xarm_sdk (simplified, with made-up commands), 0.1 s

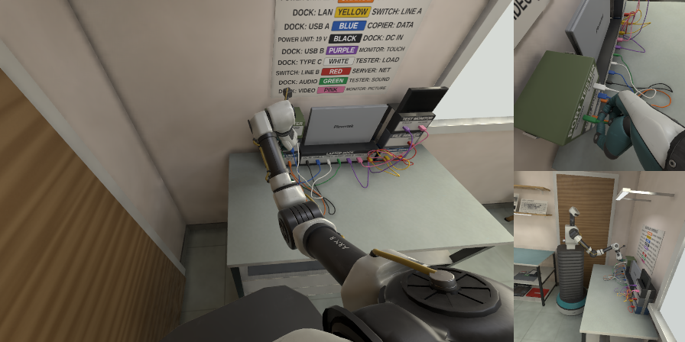R 631 -339 994, 65 22 -73, -26 -83 -49, 0, tips 15 40 104, 19 52 107, 7 45 63, -10 43 56, -22 41 51. Base. Head -21 47. Camera 68 -31 1498, 63 -25 -73, -37 -93 0
arm.set_servo_cartesian([631.1, -339.2, 993.8, -146.2, -28.8, -35.3])
arm.set_gripper_position(0)
arm.move_thumb(15.2, 39.6, 104.0)
arm.move_index(19.2, 51.7, 107.2)
arm.move_middle(6.9, 44.5, 63.0)
arm.move_ring(-9.7, 42.9, 55.7)
arm.move_little(-21.8, 41.4, 50.8)
base.move(0.0, 0.0, 0.0)
head.move(-21.5, 46.6)

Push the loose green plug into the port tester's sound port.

arm.set_servo_cartesian([631.3, -339.5, 995.4, -146.1, -28.8, -35.4])
arm.move_thumb(19.2, 46.6, 100.0)
arm.move_index(21.2, 44.7, 101.2)
arm.move_middle(6.9, 44.5, 65.0)
arm.move_ring(-9.7, 41.9, 59.7)
arm.move_little(-21.8, 41.4, 53.8)
base.move(0.2, -0.1, 0.0)
head.move(-21.6, 46.6)
